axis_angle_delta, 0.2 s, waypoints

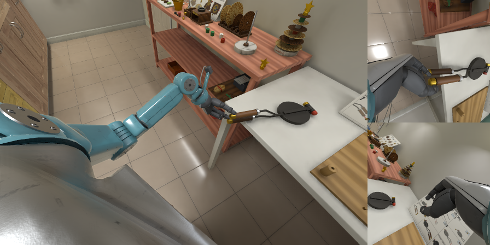R 624 -241 290, 49 11 -87, 84 19 50, 12, tips 15 28 124, 15 67 126, 6 44 74. L 557 141 65, 28 -94 -20, -22 -27 94, 19, tips 16 -23 124, 15 -70 125, 6 -44 74. Base. Head 38 52. Camera 140 46 521, 48 38 -79, 62 -79 0

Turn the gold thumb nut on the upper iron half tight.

right position: 0.0 0.0 0.0; rotation: 0.72 0.69 -0.05 0.3; gripper: 1.3; thumb: -0.1 -0.1 0.0; index: 0.1 0.0 0.0; middle: 0.0 0.0 0.0
left position: -0.2 -0.3 0.0; rotation: -0.01 -0.53 0.85 0.2; gripper: 1.0; thumb: 0.0 -0.8 0.0; index: 0.1 0.8 0.0; middle: 0.0 0.0 0.0
base: 0.0 -0.1 0.0
head: 0.9 -0.3
